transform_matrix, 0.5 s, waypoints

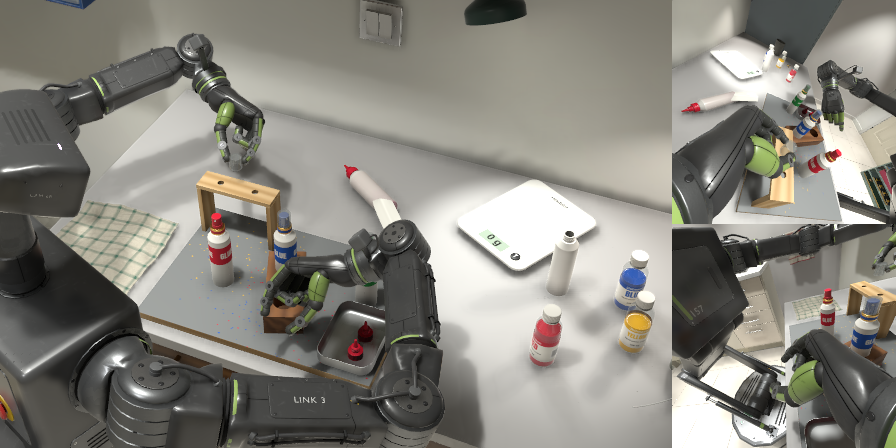R 342 -118 120, -78 0 -63, -4 100 4, 23, tips 16 20 124, 15 74 126, 6 43 74, -10 40 66, -21 39 59. L 516 173 178, -70 -54 -47, -65 75 10, 7, tips 15 -31 124, 15 -62 125, 7 -45 63, -11 -43 56, -22 -42 51. Base. Camera -291 -846 1187, 53 51 -67, 69 -72 0
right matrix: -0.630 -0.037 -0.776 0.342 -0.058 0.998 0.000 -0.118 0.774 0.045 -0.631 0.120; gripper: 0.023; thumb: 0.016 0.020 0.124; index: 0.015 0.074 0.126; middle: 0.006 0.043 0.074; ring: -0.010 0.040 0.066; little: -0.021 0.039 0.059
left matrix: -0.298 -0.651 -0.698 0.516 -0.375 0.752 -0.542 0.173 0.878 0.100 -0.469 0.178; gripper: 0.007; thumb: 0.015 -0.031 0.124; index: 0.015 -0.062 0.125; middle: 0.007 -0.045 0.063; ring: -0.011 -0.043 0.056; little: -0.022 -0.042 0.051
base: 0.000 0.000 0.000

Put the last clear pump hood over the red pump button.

right middle: 0.006 0.044 0.074; ring: -0.010 0.040 0.065
left matrix: -0.412 -0.337 -0.846 0.427 -0.228 0.938 -0.262 0.108 0.882 0.084 -0.463 0.195; gripper: 0.000; thumb: 0.016 -0.044 0.120; index: 0.017 -0.050 0.121; middle: 0.007 -0.044 0.064; ring: -0.010 -0.042 0.056; little: -0.021 -0.042 0.051
